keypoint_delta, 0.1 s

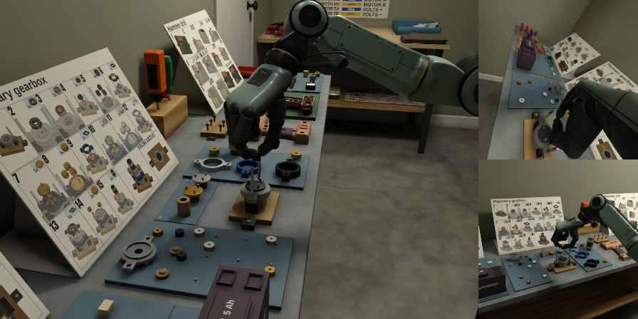R 29 332 735, -5 100 -6, -76 -7 -65, 0, tips 23 41 129, 25 67 131, 8 54 76, -13 51 68. Camera 437, 0 42 91, 100 0 0

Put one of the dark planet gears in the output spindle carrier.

R507530516499500499506501504t501505498i501496498m500499501r500499501
